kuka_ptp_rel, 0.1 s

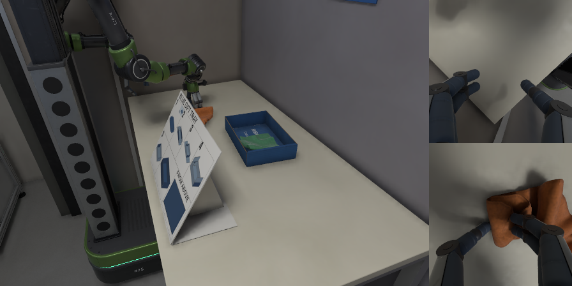R joints -33 10 73 32 -76 101, 436 61 20, 4 -13 -99, 28 -95 13, 32, tips 0 -25 145, 12 24 146, -12 24 146. L joints 8 -48 133 16 -100 21, 189 205 112, 37 4 -93, -78 -52 -34, 66, tips 0 42 146, 12 -41 146, -12 -41 147. Torso joints 748. Base. Camera 156 -1223 625, 24 81 -53, 95 -30 -4

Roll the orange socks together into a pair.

R: PTP_REL {A1 -0.27, A2 0.01, A3 0.08, A4 -0.90, A5 -0.02, A6 0.45}
R: GRIP(24.4)
R: SET_middle({middle_x 0.0, middle_y -1.3, middle_z 0.0})
L: GRIP(66.6)
